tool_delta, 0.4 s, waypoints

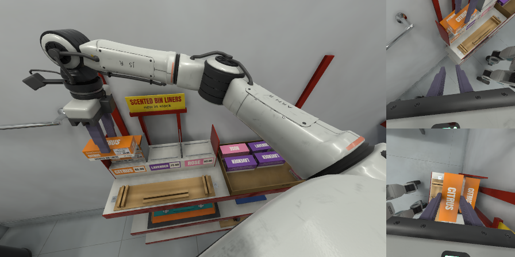R -271 305 282, -14 99 -2, -14 0 99, 53. L -449 210 98, 18 91 38, 90 0 -44, 30. Base. Head -30 41. Camera 565, 0 66 75, 100 0 0

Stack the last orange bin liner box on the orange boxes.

R501553504500500500493 L500500500 B500500500 E501500
